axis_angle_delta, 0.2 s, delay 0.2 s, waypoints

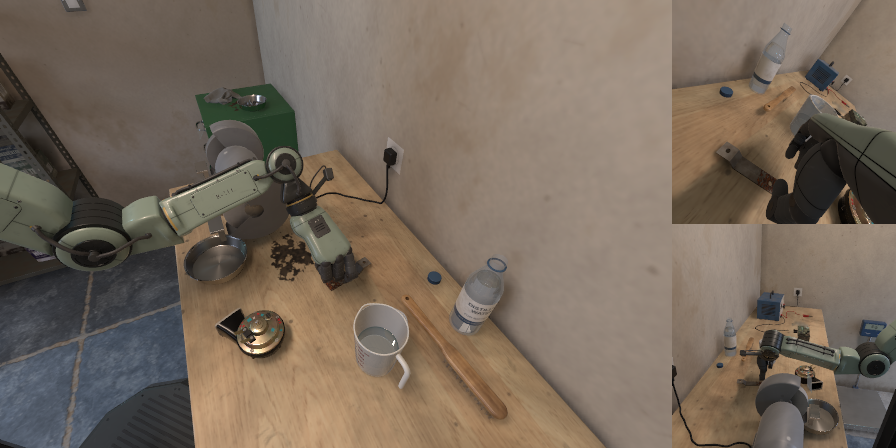R 453 -497 955, 2 -5 -100, -55 -83 3, 22, tips 22 28 129, 22 85 130, 8 52 90, -13 49 80. Camera 50 -651 1513, 68 25 -69, 35 -94 0

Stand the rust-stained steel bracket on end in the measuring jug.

position: -0.7 0.5 -3.1; rotation: -0.54 -0.84 0.00 5.0; gripper: 2.2; thumb: 0.0 0.0 0.0; index: -0.1 0.0 0.1; middle: 0.0 0.0 0.0; ring: 0.0 0.0 0.0
